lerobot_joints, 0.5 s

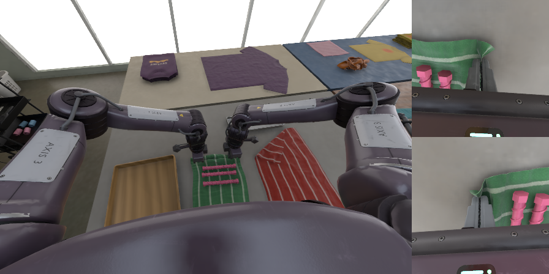R joints 85 41 -116 103 -62 -10 60, 423 -180 813, 0 0 -100, -100 0 0, 1. L joints 87 5 -118 86 -61 -2 81, 426 -13 813, 0 0 -100, 100 -1 0, 2. Torso joints 761. Base. Head -8 56. Camera 126 -11 1460, 55 -8 -83, -14 -99 0
{"right_j1.pos": 85.0, "right_j2.pos": 40.6, "right_j3.pos": -115.9, "right_j4.pos": 102.5, "right_j5.pos": -62.1, "right_j6.pos": -9.9, "right_j7.pos": 60.4, "right_grip.pos": 1, "left_j1.pos": 86.7, "left_j2.pos": 4.9, "left_j3.pos": -118.1, "left_j4.pos": 85.9, "left_j5.pos": -61.4, "left_j6.pos": -1.7, "left_j7.pos": 81.2, "left_grip.pos": 2, "t1.pos": 761.2, "forward.pos": 0.0, "left.pos": 0.0, "turn_left.pos": 0.0, "pan.pos": -8.0, "tilt.pos": 56.1}

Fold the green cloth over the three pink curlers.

{"right_j1.pos": 85.1, "right_j2.pos": 40.7, "right_j3.pos": -116.3, "right_j4.pos": 103.1, "right_j5.pos": -61.9, "right_j6.pos": -10.1, "right_j7.pos": 60.8, "right_grip.pos": 0, "left_j1.pos": 86.5, "left_j2.pos": 5.0, "left_j3.pos": -118.2, "left_j4.pos": 86.5, "left_j5.pos": -61.2, "left_j6.pos": -2.1, "left_j7.pos": 81.6, "left_grip.pos": 0, "t1.pos": 761.5, "forward.pos": -0.1, "left.pos": 0.0, "turn_left.pos": 0.0, "pan.pos": -8.0, "tilt.pos": 56.1}
